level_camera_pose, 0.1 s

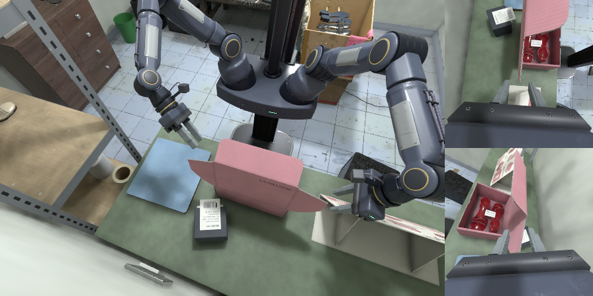R -111 603 395, 58 61 -53, -21 -52 -83, 40. L 286 626 202, -38 91 15, 36 0 93, 40. Base. Camera 933, -4 85 52, 100 5 0
R472651349558561447479448417040 L571657301462591515536500593040 B500500500

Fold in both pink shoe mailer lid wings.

R469652347553572454477461411040
